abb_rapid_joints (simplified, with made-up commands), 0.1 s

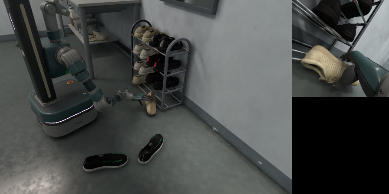R joints 13 33 -43 80 -50 -70 114, 565 -330 71, 53 -41 -74, 49 -57 66, 96, tips 15 -10 124, 21 104 125, 4 104 125, -13 105 122, -28 103 103. Torso joints 52. Base. Camera -405 -1289 1057, 58 58 -57, 72 -70 2
MoveAbsJ [12.9,33.2,-43.3,80.1,-49.8,-70.4,113.5], v10, fine, tool0;
g_MoveTo 96.0;
Set_thumb [15.1,-10.1,123.7];
Set_index [21.3,104.2,124.5];
Set_middle [4.4,104.3,125.1];
Set_ring [-12.6,104.7,121.7];
Set_little [-28.2,102.7,103.2];
Set_torso [51.7];
Set_base [0.0,0.0,0.0];

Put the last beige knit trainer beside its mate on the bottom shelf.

MoveAbsJ [13.8,32.3,-43.5,76.8,-50.5,-68.8,115.0], v150, fine, tool0;
Set_thumb [15.3,-10.1,123.8];
Set_index [21.3,104.4,124.5];
Set_middle [4.4,104.4,125.1];
Set_ring [-12.6,104.5,121.1];
Set_little [-28.3,103.3,102.8];
Set_base [0.0,-0.1,0.0];
